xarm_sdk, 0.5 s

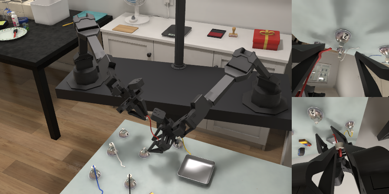R 440 -18 147, 19 74 -65, -97 25 -1, 16. L 505 23 64, 2 -73 -68, 100 1 2, 66. Camera 1384 277 914, -79 -24 -56, -27 96 -3
right.set_servo_cartesian([440.2, -18.0, 146.8, -179.0, 49.5, -103.4])
right.set_gripper_position(207)
left.set_servo_cartesian([504.7, 23.1, 63.6, 178.3, 47.0, 89.3])
left.set_gripper_position(850)

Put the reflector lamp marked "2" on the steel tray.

right.set_gripper_position(77)
left.set_servo_cartesian([505.3, 8.2, 31.6, 179.9, 46.1, 90.7])
left.set_gripper_position(849)
